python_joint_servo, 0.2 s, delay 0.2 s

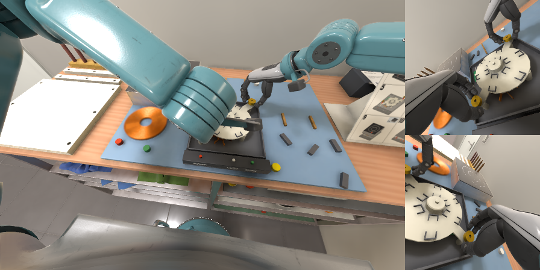R joints 122 40 -113 102 98 -42 10, 548 -111 79, 0 0 -100, 64 77 0, 30, tips 15 24 125, 24 69 126, 6 69 125. L joints 127 13 -104 131 78 -93 134, 392 44 81, 0 -1 -100, -95 -30 0, 29, tips 15 -25 124, 23 -69 125, 6 -69 125. Torso joints 238. Base. Camera 168 10 390, 57 7 -82, 13 -99 0
right.servo_j([2.127, 0.706, -1.969, 1.781, 1.711, -0.731, 0.176])
right.gripper.move(0.030)
right.move_thumb(0.015, 0.024, 0.125)
right.move_index(0.024, 0.069, 0.126)
right.move_middle(0.006, 0.069, 0.125)
left.servo_j([2.225, 0.227, -1.817, 2.286, 1.358, -1.616, 2.342])
left.gripper.move(0.029)
left.move_thumb(0.015, -0.025, 0.124)
left.move_index(0.023, -0.069, 0.125)
left.move_middle(0.006, -0.069, 0.125)
torso.move(0.238)
base.move(0.000, 0.000, 0.000)

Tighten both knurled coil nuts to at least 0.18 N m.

right.servo_j([1.788, 0.605, -1.518, 1.378, 2.080, -1.232, -0.923])
right.move_index(0.024, 0.069, 0.125)
left.servo_j([2.268, 0.020, -1.879, 1.970, 1.783, -1.745, 2.861])
